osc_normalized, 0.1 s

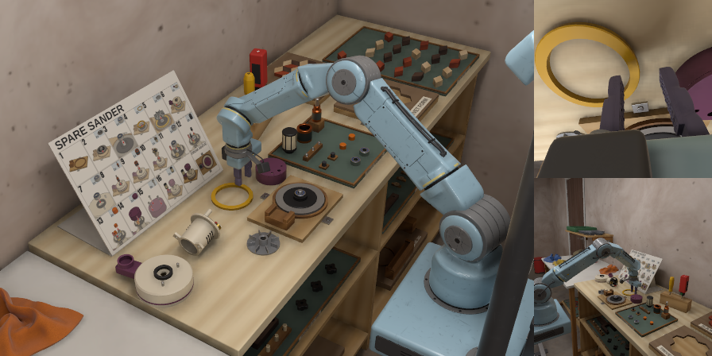R 678 -24 854, 0 0 -100, 0 -100 0, 34. Base. Camera -183 1172 1948, 44 -67 -60, -84 -54 -1

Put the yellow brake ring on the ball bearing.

[0.001, -0.014, -0.046, 0.000, 0.000, 0.000, 0.29, 0.000, 0.000, 0.000]
